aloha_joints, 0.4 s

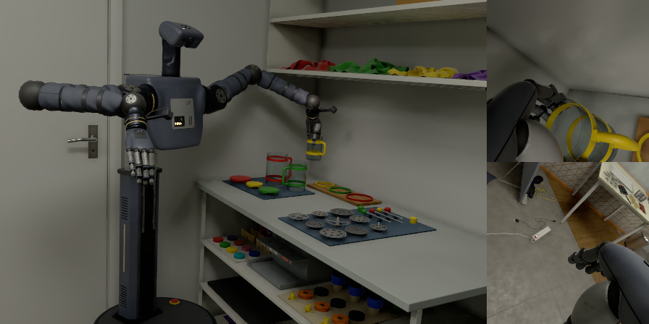R joints 69 101 -68 133 -120 73 -112, 399 -440 240, 0 0 -100, 87 -50 0, 96, tips 15 -12 123, 21 106 124, 4 106 125, -13 107 122, -28 104 102. L joints 21 112 -51 81 77 -68 98, 267 790 220, -1 0 -100, 34 -94 0, 67, tips 15 -9 125, 21 -91 125, 4 -92 125, -12 -87 122, -28 -89 109. Torso joints 720. Base. Camera 1470 -1411 565, -59 79 -19, 80 60 5
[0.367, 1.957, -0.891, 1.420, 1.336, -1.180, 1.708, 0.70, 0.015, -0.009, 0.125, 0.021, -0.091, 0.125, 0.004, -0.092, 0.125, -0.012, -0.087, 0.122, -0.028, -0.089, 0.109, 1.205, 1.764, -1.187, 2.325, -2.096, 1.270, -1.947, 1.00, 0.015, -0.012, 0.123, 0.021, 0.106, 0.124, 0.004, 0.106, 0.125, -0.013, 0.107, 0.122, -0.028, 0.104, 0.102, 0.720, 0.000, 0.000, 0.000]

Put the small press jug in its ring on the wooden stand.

[0.469, 1.969, -1.076, 1.421, 1.357, -0.765, 1.272, 0.55, 0.016, -0.028, 0.123, 0.021, -0.080, 0.126, 0.004, -0.085, 0.124, -0.012, -0.087, 0.122, -0.028, -0.089, 0.109, 1.205, 1.764, -1.187, 2.325, -2.097, 1.270, -1.947, 1.00, 0.015, -0.012, 0.123, 0.021, 0.106, 0.124, 0.004, 0.106, 0.125, -0.013, 0.107, 0.122, -0.028, 0.104, 0.102, 0.720, 0.000, 0.000, 0.000]
